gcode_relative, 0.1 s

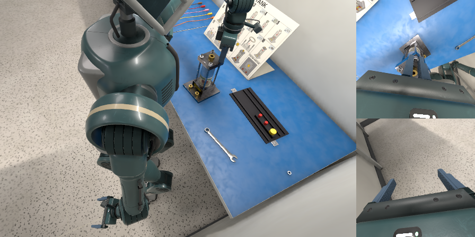R -183 -311 478, -82 -1 -57, -1 100 0, 110. L 337 181 1092, 1 0 -100, -25 -97 0, 13. Base. Camera 134 -428 1568, 6 55 -84, 100 2 9

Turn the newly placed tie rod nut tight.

T2 G91 G1 X-0.1 Y-0.1 Z-0.6 A0.1 B-0.1 C-5.5 S7.1
